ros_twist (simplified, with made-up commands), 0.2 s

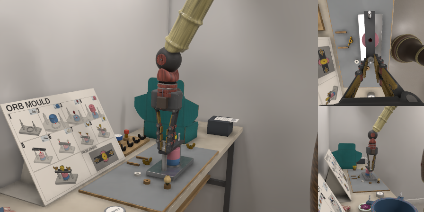R 621 204 938, 0 0 -100, -85 -52 0, 20. Camera -197 811 1259, 80 -57 -19, -57 -82 4

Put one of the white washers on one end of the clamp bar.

twist: {linear: {x: 0.000, y: 0.000, z: 0.000}, angular: {x: 0.00, y: 0.00, z: 0.00}}
gripper: {position: 0.031}
